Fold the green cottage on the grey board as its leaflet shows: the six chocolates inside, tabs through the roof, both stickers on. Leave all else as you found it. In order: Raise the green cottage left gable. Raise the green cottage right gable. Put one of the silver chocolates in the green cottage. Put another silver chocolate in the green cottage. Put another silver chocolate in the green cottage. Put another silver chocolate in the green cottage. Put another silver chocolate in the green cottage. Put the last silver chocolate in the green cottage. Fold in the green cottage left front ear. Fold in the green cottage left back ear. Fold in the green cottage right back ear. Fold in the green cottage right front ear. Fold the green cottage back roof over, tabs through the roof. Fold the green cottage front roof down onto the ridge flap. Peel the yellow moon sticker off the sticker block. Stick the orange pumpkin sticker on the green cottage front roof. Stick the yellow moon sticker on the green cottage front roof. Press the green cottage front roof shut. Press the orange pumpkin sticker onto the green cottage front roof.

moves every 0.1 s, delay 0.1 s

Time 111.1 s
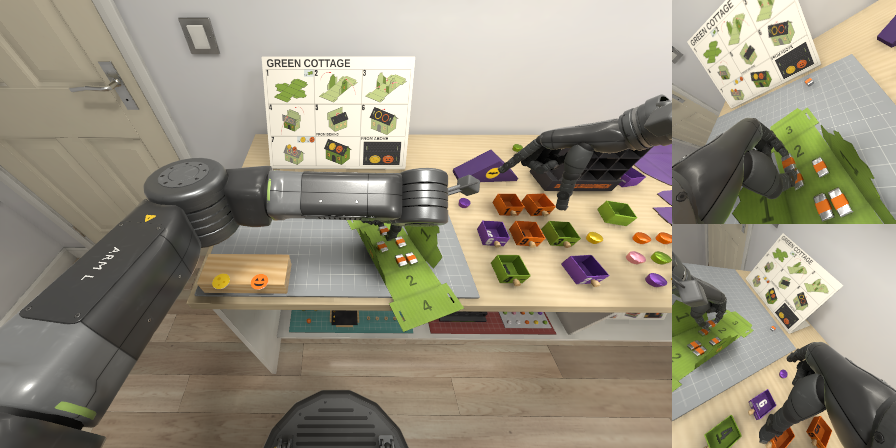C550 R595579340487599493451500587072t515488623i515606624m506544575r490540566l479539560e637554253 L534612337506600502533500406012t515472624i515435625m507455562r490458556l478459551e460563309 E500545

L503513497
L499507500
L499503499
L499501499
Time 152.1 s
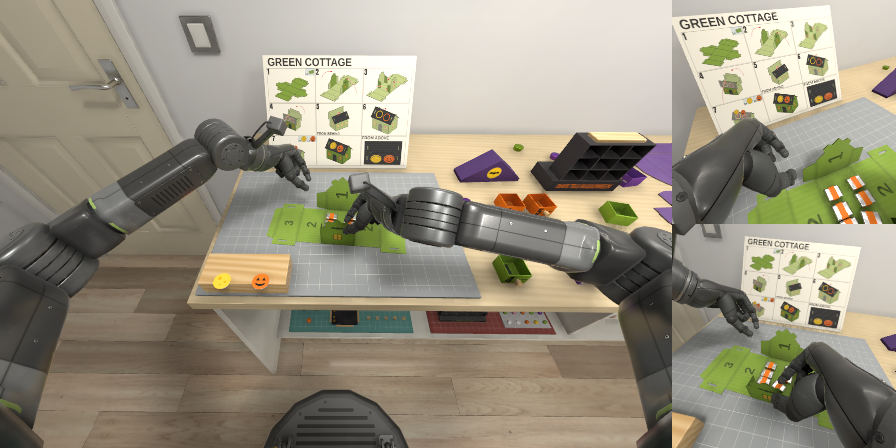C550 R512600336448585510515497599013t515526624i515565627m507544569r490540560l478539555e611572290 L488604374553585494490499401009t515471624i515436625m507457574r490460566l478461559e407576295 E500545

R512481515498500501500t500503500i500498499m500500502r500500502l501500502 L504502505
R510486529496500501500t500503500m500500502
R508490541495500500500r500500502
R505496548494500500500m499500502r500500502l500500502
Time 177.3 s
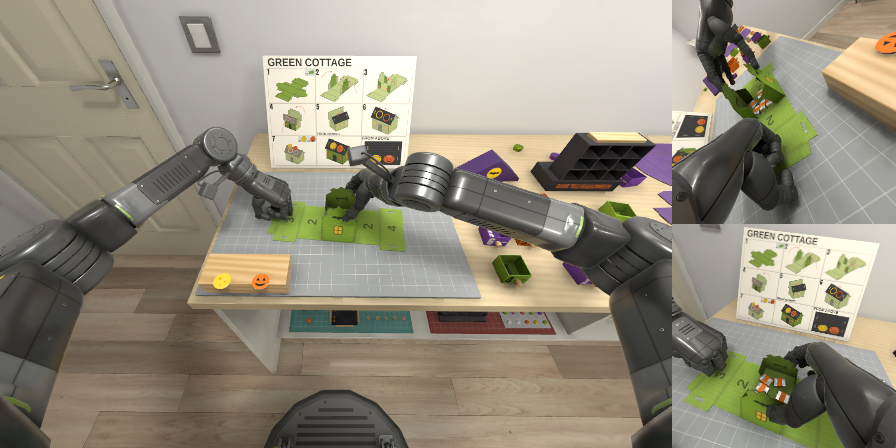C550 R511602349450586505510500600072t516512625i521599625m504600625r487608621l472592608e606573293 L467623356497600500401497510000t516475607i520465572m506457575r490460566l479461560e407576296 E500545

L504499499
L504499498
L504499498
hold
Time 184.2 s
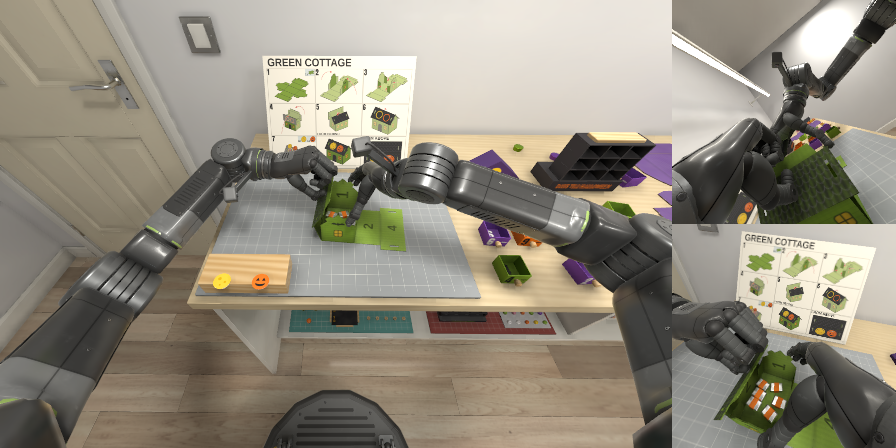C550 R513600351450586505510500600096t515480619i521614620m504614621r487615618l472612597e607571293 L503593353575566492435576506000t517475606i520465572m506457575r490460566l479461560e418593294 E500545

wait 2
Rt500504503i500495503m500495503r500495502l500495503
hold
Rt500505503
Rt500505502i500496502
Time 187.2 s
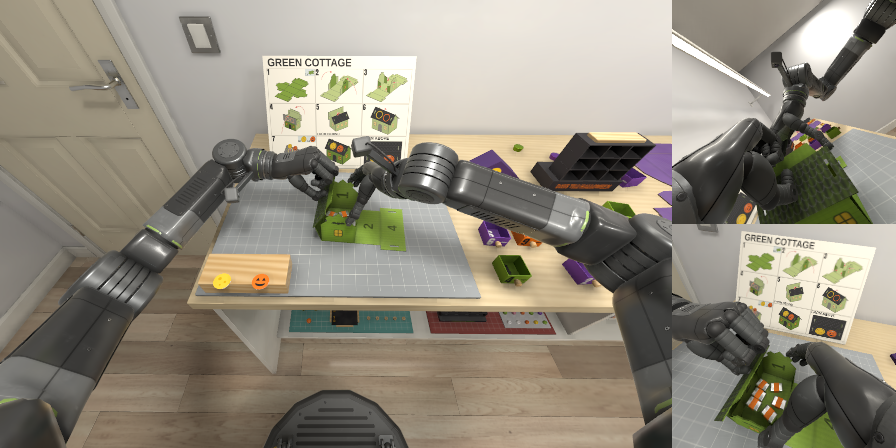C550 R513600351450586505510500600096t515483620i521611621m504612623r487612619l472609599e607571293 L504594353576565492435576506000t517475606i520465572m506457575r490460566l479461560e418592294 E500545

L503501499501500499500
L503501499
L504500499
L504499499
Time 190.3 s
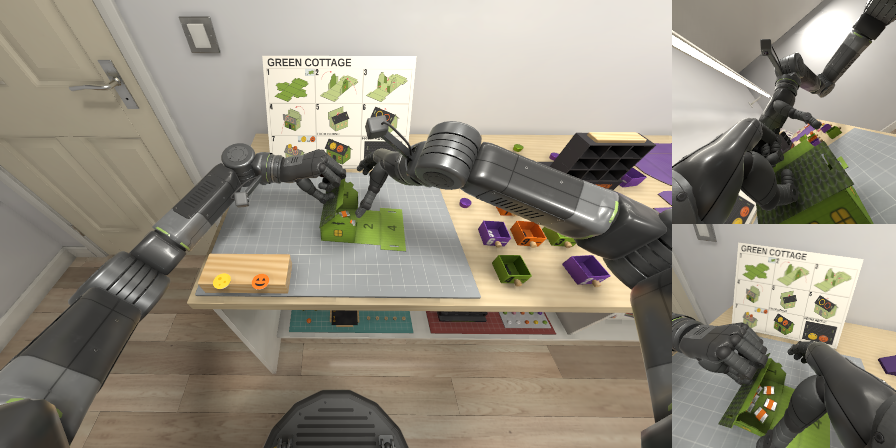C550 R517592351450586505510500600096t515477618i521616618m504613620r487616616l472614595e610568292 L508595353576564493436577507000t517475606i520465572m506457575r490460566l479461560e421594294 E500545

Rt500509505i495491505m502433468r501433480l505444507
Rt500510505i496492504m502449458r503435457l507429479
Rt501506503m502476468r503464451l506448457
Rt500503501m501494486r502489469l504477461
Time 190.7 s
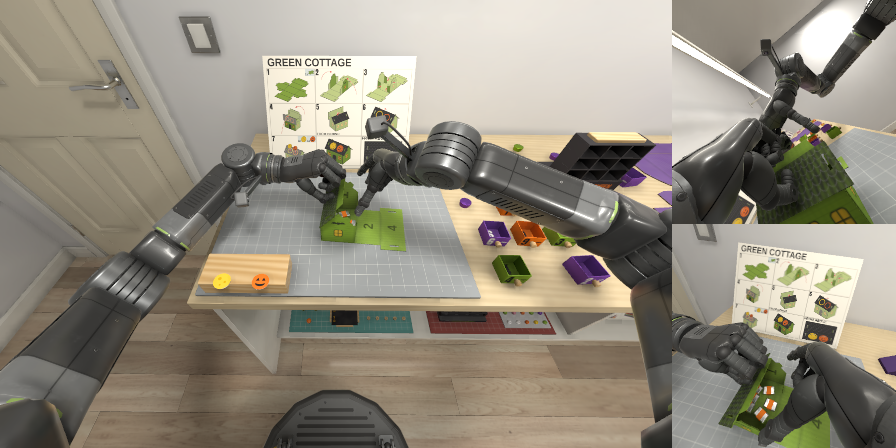C550 R517592351450586505510500599074t515487623i515607623m506546582r490541580l478541581e610568292 L508595353576564493436577507000t517475606i520465572m506457575r490460566l479461560e421594294 E500545

Rm500498493l501497482
Rr500500496
R498497499500500499500t500506502i500495502l500501496 L499500499
R495494499500500498500t500512502i500489502 L498502499500500499500
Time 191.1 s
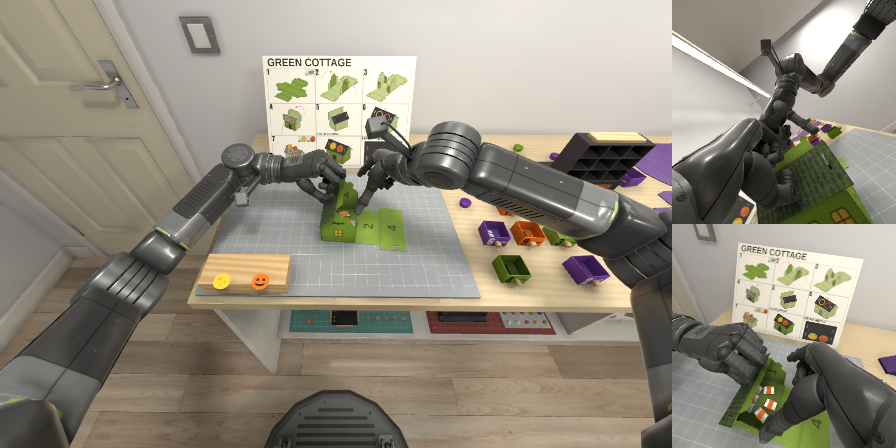C550 R517592351450587505510500599071t515488623i515605624m506544575r490540567l478539563e610567292 L507595353576564493436577507000t517475606i520465572m506457575r490460566l479461560e420594294 E500545

R492493500500500498500t500514501i500489501 L497504499499500498500
R490494501500500497500t500511500i500488499 L496505500
R488495501t500507496i500489491 L496505500500500498500
R488496500500500497500t500508491i500487485 L497505500
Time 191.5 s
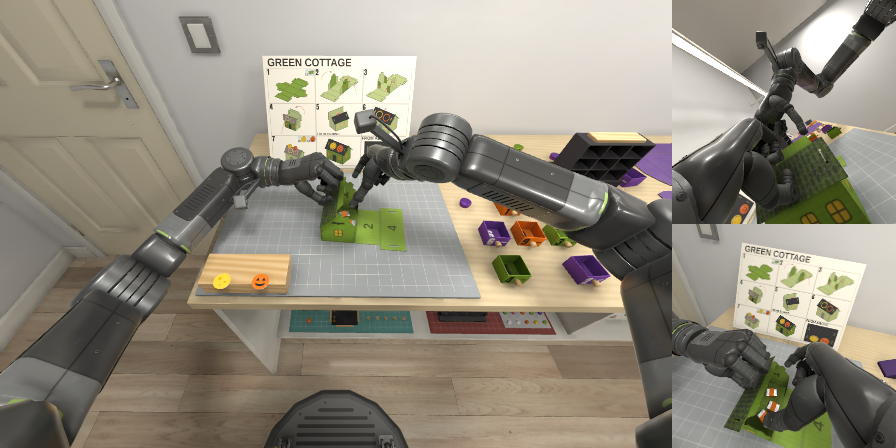C550 R514590352453588504510500600047t515504624i515588623m506544575r490540566l478539560e606566295 L506597353578562492438578506000t517475606i520465572m506457575r490460566l479461560e421595293 E500545

R488498500500500497500t500507490i500495492e488494509 L498504499
R489498501500500497500t500502495i500497493
R489499501500500498500t500504492
R489500500500500498500t500502499i500497498m500499499r500500499l501500499
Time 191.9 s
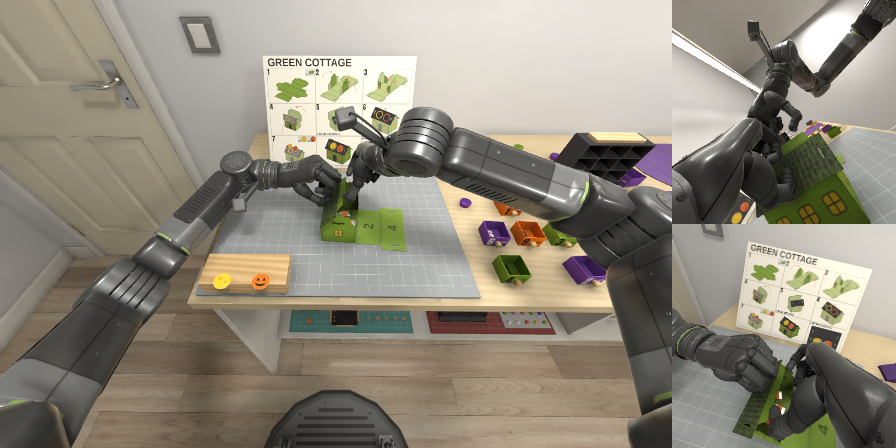C550 R509590352456590504510500600037t515510615i515580612m506544575r490540566l478539560e601564299 L506598353578562492438578506000t516474606i520465572m506457575r490460566l479461560e421596293 E500545

R492500500t500502497i500500499r500499500
Rt500501497
R501501499
R505504499
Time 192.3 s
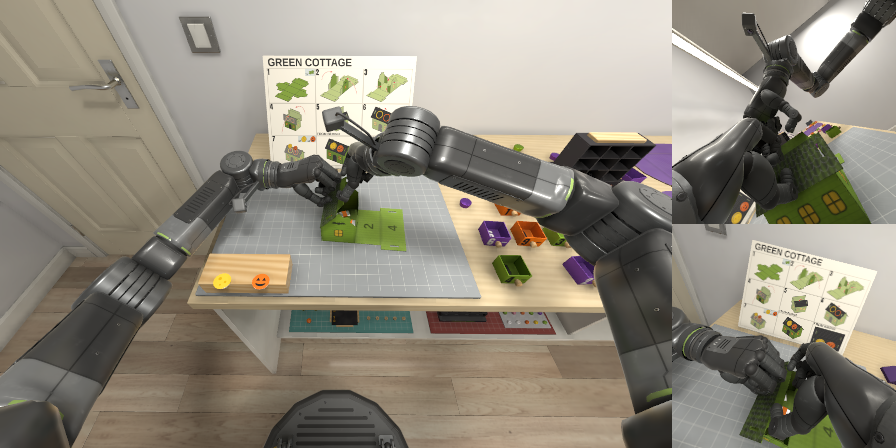C550 R507590352458590504510500600033t515513610i515580611m506543574r490540566l479539559e599564300 L506598353578562492438578506000t516474606i520465572m506457575r490460566l479461560e421596293 E500545

R507507498r500501500
R506508498
R504509498
R502509499
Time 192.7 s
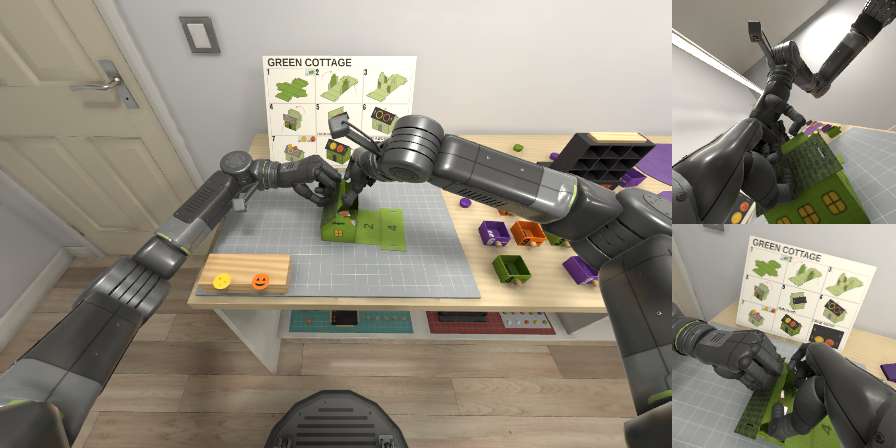C550 R509594352457590504510500599033t515513609i515580610m506543574r490540566l479539559e601566299 L505598353578562492438578506000t516474606i520465572m506457575r490460566l479461560e421596293 E500545

R501511499
R500513499
R499514499500500503500
R498514499500500507500 L500500500
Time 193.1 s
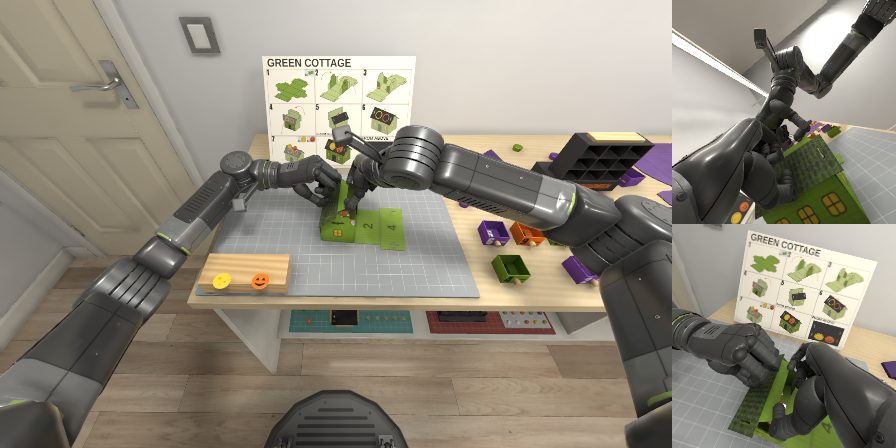C550 R510597352456590504510500599033t514514609i515580610m506543574r490540566l479539559e602569298 L505598353578562492438578506000t516475606i520465572m506457575r490460566l479461560e421596293 E500545

R497511499501500510500t502499501 L500501499
R495509499501500511500 L500501499
R494508499501500511500e505512493 L500501499
R493506499501500510500 L500501499
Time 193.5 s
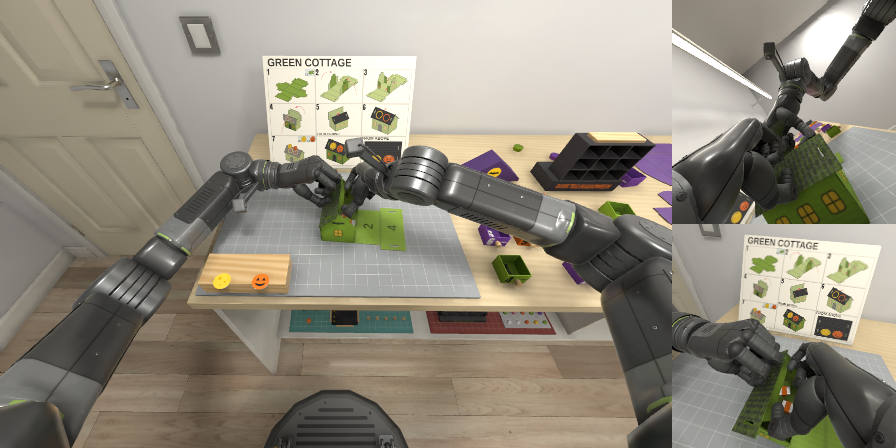C550 R508601353444582506510500599034t516513609i515581610m506543574r490540566l479539559e605574294 L505599353578562492438578506000t516474606i520465572m506457575r490460566l479461560e421596293 E500545

R494504499501500507500
hold
Rt499500500
hold
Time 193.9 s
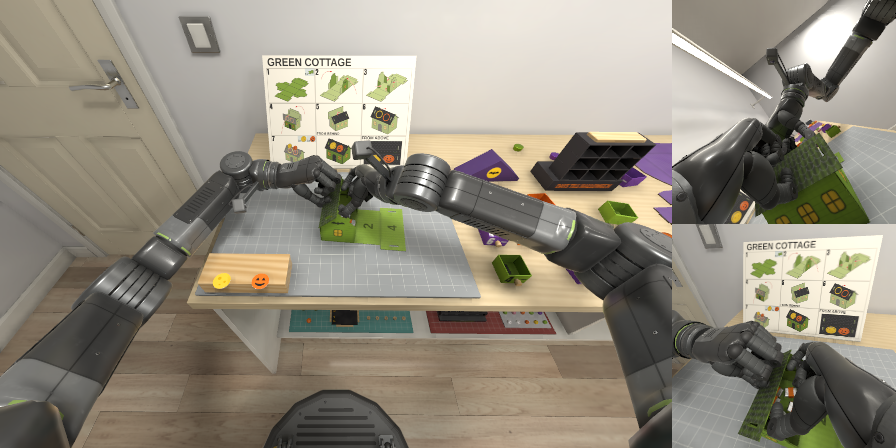C550 R507601353439579505510501600034t516513609i515580611m506543574r490540566l479539559e605576293 L505599353578562492438578506000t517473606i520465572m506457575r490460566l479461560e421596293 E500545

R501502498 L499500499
R506500497 L497499499
R510497497 L496499500
R513494498501500498500t497500500 L495499499
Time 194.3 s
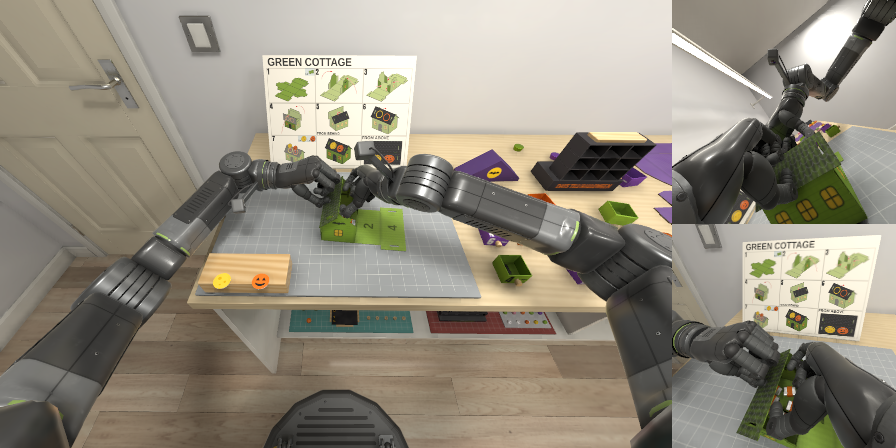C550 R509600352439579506510501599033t517513609i515580611m506543574r490540566l479539559e607575292 L504599353578562492438578506000t516475606i520465572m506457575r490460566l479461560e421596292 E500545

R512491498500500496500 L496500499
R509489498500500495500
R505491498500500496500
R503495499
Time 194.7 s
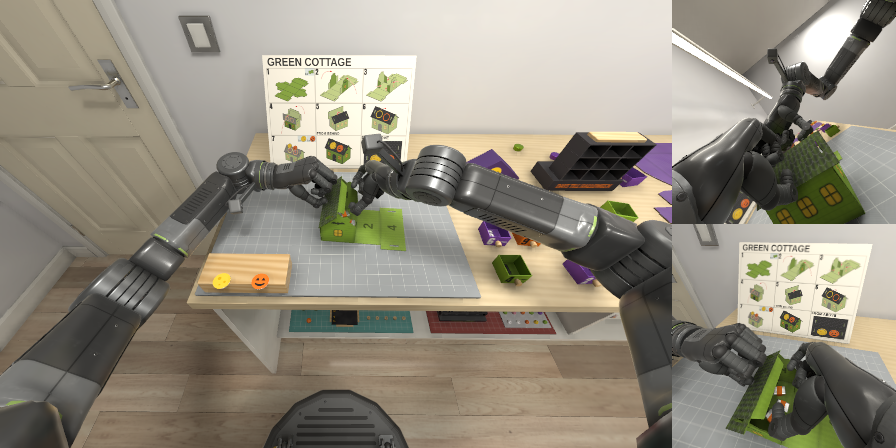C550 R513597352443582506510500599033t515513609i515580611m506543574r490540566l479539559e609572291 L503599353578562492438578506000t516475607i520465572m506457575r490460566l479461560e420596292 E500545

R501498499500500499500
hold
hold
hold
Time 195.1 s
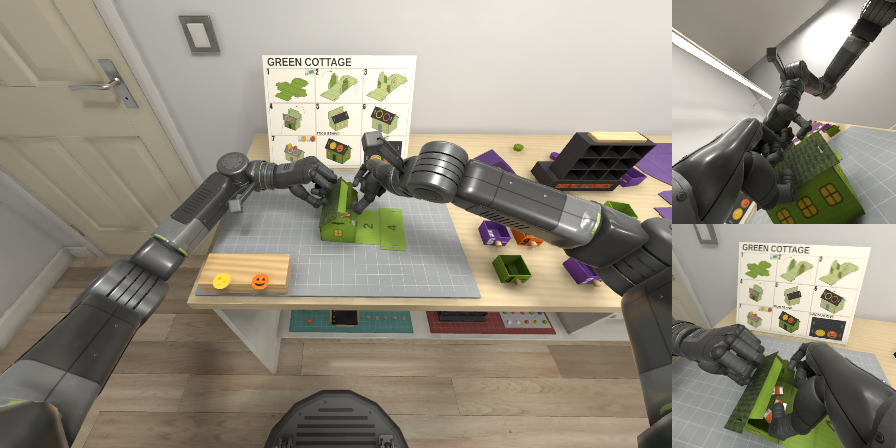C550 R513597352444583505510500599033t515513609i515580611m506543574r490540566l479539559e609571291 L503599353578562492438578506000t516475607i520465572m506457575r490460566l479461560e420596292 E500545

R506500499500496498500t501502498i500497497
R511500499500491497500t502508497i501492497
R515501499500486495500t501506499i500498499
R514501499500483494500t501508499i501493498m501500498r500500498l500500499
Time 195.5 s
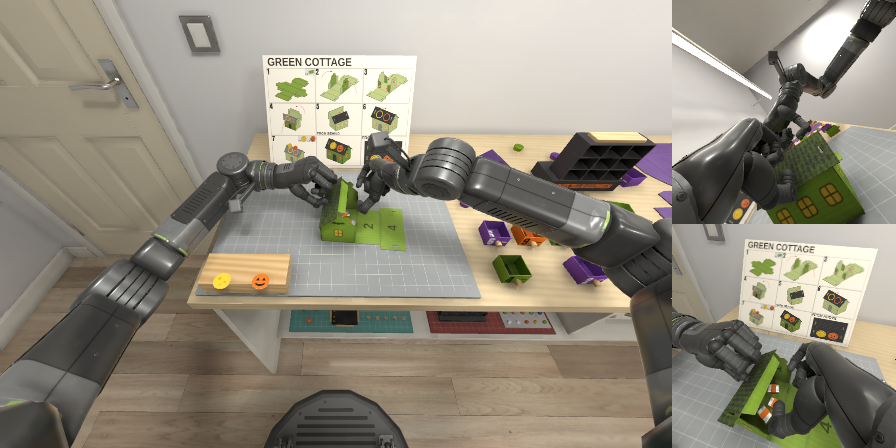C550 R517598351447585499499500600025t516519607i516575608m506543574r490540566l479539559e612570290 L503599353578562492438578506000t516475607i520465572m506457575r490460566l479461560e420596292 E500545

R513502500500482493500t500501499i500496499m501500500r500499500l500499500
R511502499501482493500t501502499i501494499r500500501
R511502499501482493500r500500501l500500501
R511502499502481494500t500502500e503492499
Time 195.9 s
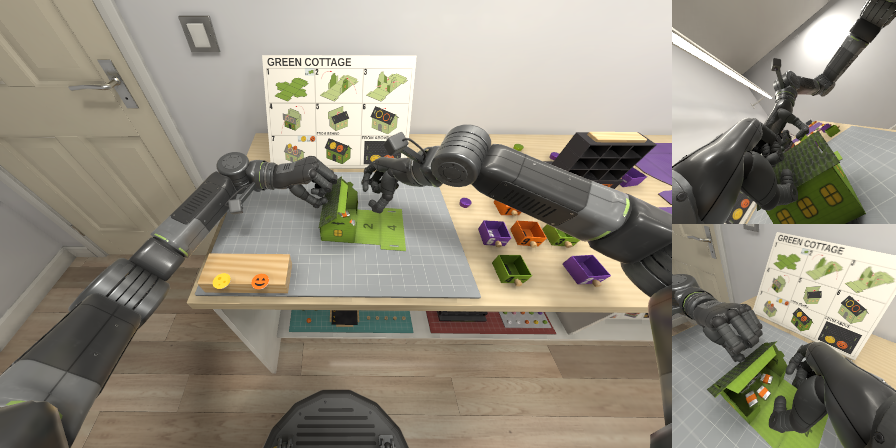C550 R523599351458590488474501596019t517522606i517570607m507543574r490540566l479539559e614567288 L503599353578562492438578506000t516475607i520465572m506457575r490460566l479461560e420596292 E500545

R511503499502481494500t500502500
R511504499503482493500t500505498i501494498m499500499r500500499l500500499
R510504499503482493500t500501500i500500501m499500501r500500499l501500500
R509504498503481494500i500501501r500501500
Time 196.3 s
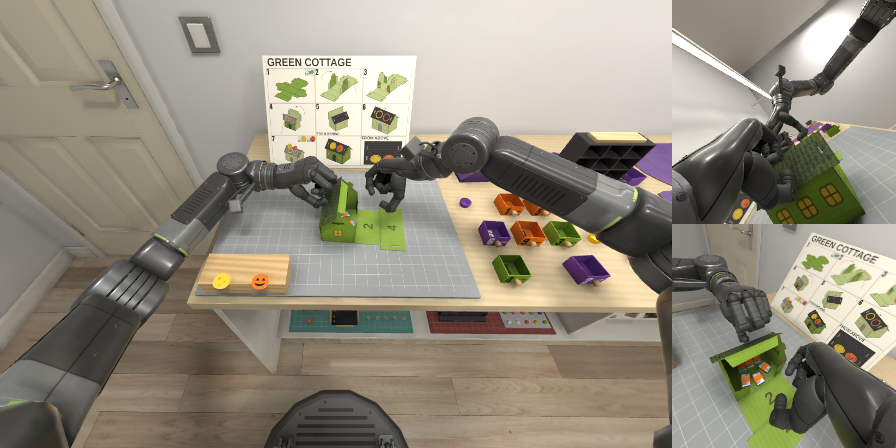C550 R528601351470594481450501586014t517526605i518566606m506543573r490540566l478539559e614565288 L503599353578562492438578506000t516475607i520465572m506457575r490460566l479461560e420596292 E500545

R509504498504481494500r500500501
R510504498504481494500
R510504498504482495500
R510505498505482495500
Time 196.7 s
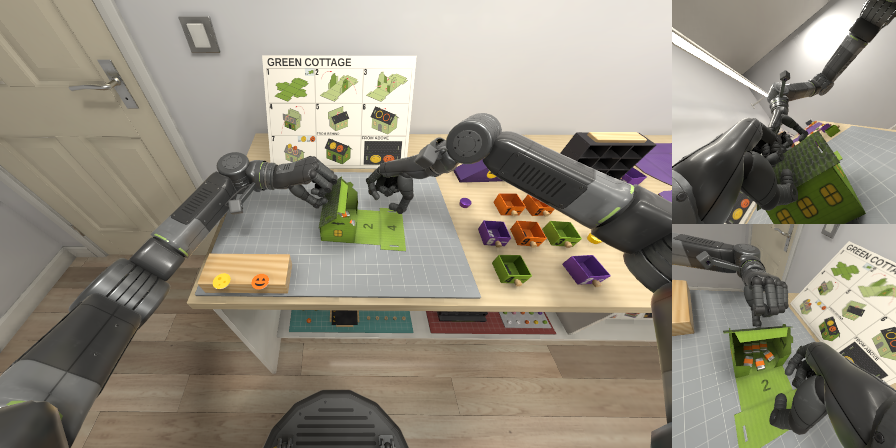C550 R532603350483596480429502570017t517524606i517569608m506543575r490540567l479539560e613566289 L503599353578562492438578506000t516475607i520465572m506457575r490460566l479461560e420596292 E500545

R510506497506481495500
R509505498506481495500
R509506497505482496500
R509507497505482496500
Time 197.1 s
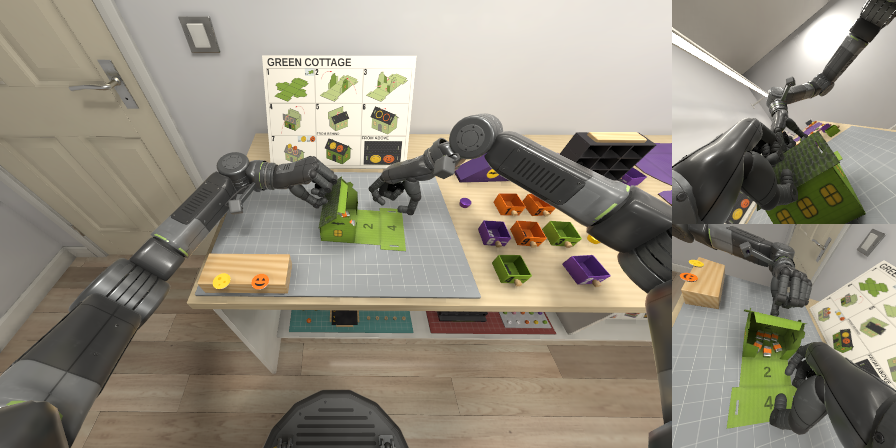C550 R537606350494599485413502549017t517524607i517569608m506543575r490540567l479539560e613567290 L503599353578562492438578506000t516475607i520465572m506457575r490460566l479461560e420596292 E500545

R509508497506481497500
R509508498507481497500
R509509497507482497500e500501500
R509510497506483498500
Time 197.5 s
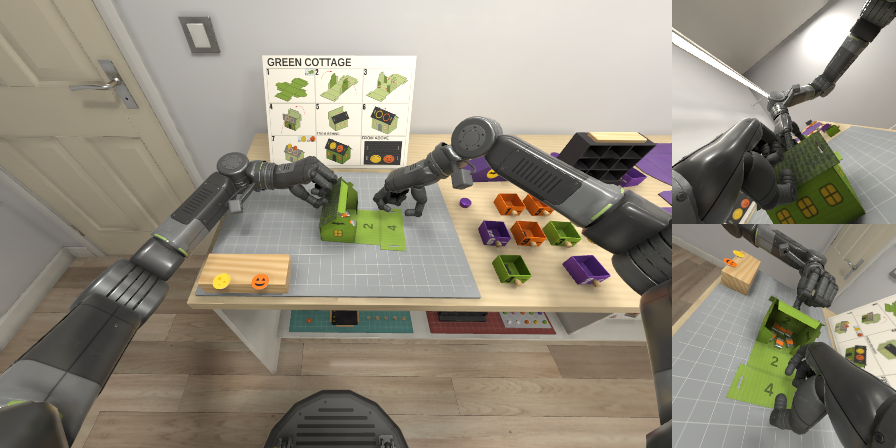C550 R541610349501600494403503525017t517524607i517569608m506543575r490540567l479539560e612568289 L503599353578562492438578506000t516475607i520465572m506457575r490460566l479461560e420596292 E500545

R509514497505486499500
R507518498504489499500
R504513498
R501504499
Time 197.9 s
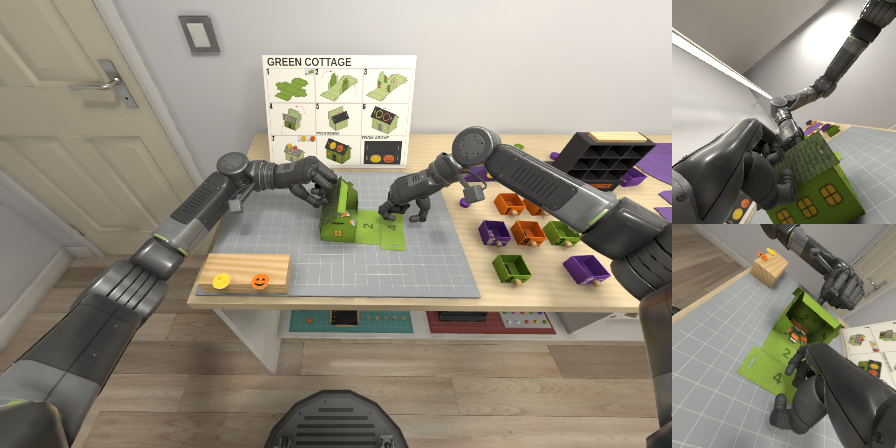C550 R544616349503600499400503509017t517524607i517569608m506543575r490540567l479539560e613571288 L503599353578562492438578506000t516475607i520465572m506457575r490460566l479461560e420596292 E500545

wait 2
Ri503494503
Ri503489495
Ri503489495
Ri502489494
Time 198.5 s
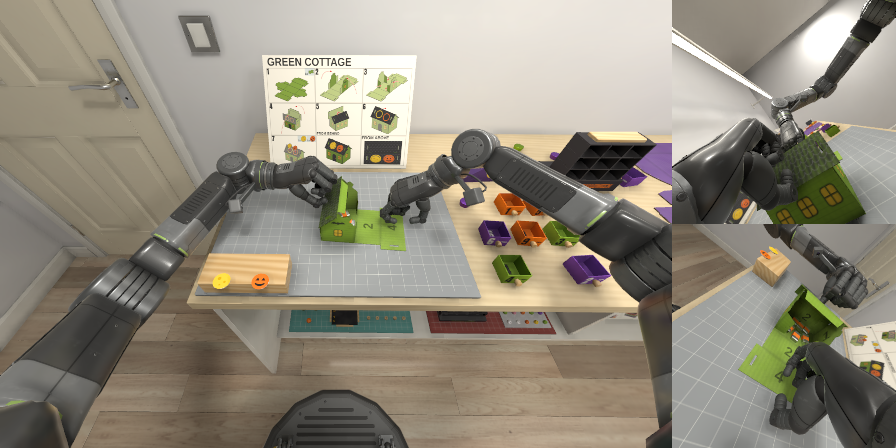C550 R544617349503600499401503510012t517524607i520560605m506543575r490540567l479539560e613571288 L503599353578562492438578506000t516475607i520465572m506457575r490460566l479461560e420596292 E500545

Ri501491493
Ri500491493
Ri500492492
Ri500492492
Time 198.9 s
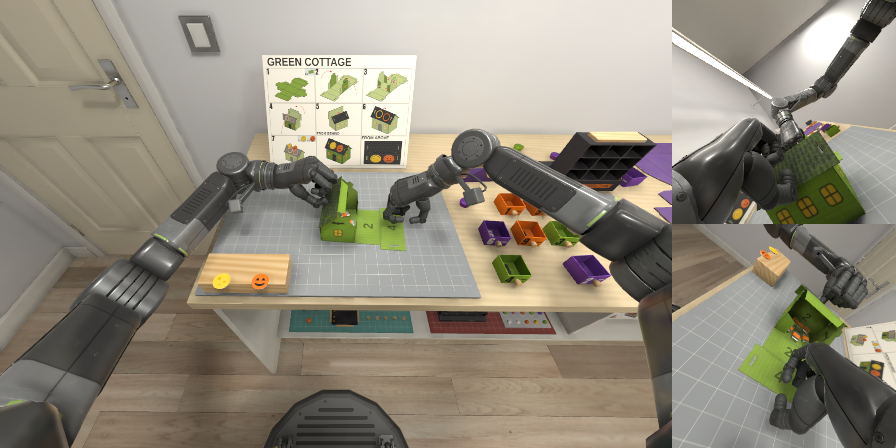C550 R544617349503600499401503510007t517524607i521550598m506543575r490540567l479539560e613571288 L503599353578562492438578506000t516475607i520465572m506457575r490460566l479461560e420596292 E500545

Ri501493492
Ri499494491
Ri499495491
Ri498495491
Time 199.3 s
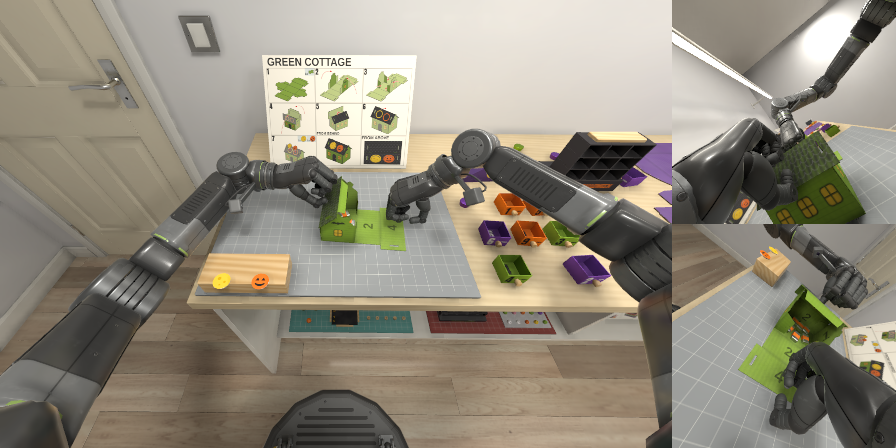C550 R544617349503600499401503510003t517524607i521542588m506543575r490540567l479539560e613571288 L503599353578562492438578506000t516475607i520465572m506457575r490460566l479461560e420596292 E500545

Ri499496491
R500502499i499497491
R500508499i500497492
R500513499
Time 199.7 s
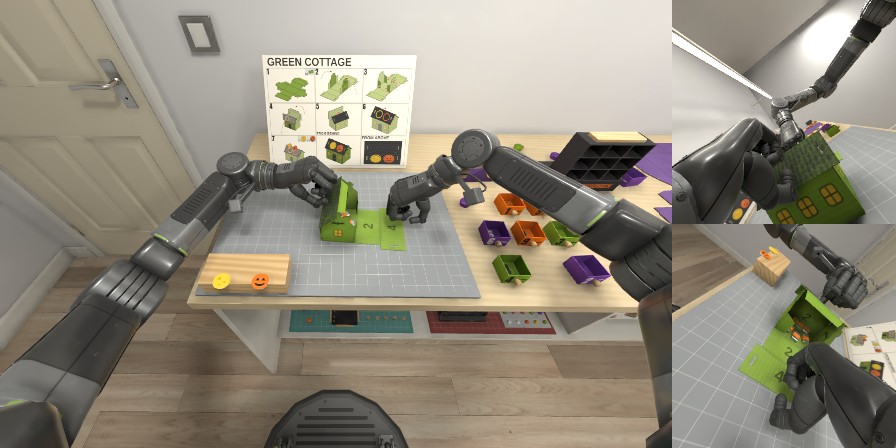C550 R544617349503600499401503510001t517524607i520537576m506543575r490540567l479539560e613571288 L503599353578562492438578506000t516475607i520465572m506457575r490460566l479461560e420596292 E500545

R499514499i500499497
R498510499 L500500499
R497505499 L500500498
R496501500
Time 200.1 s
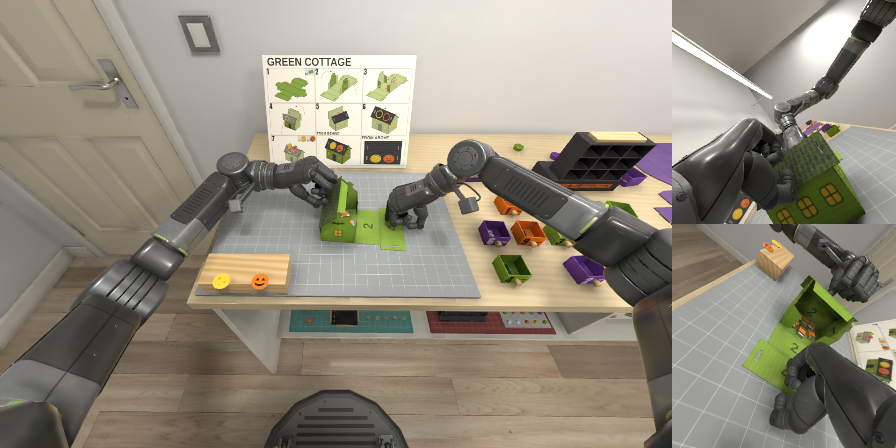C550 R544623349503600499401503510000t517524606i520535572m506543575r490540567l479539560e612574288 L503599353578562492438578506000t516475607i520465572m506457575r490460566l479461560e420596292 E500545

R495499500
R495499500
R495499499
R495499499 L500499499
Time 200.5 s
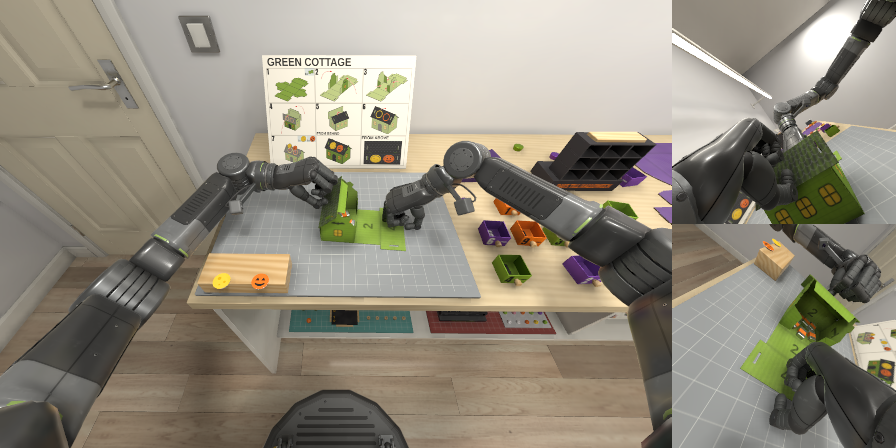C550 R542623349503600499401503510000t517524606i520535572m506543575r490540567l479539560e611574289 L503600353578562492438578506000t516475607i520465572m506457575r490460566l479461560e420596292 E500545

R495499499
hold
R497500499
R497497499500499502500
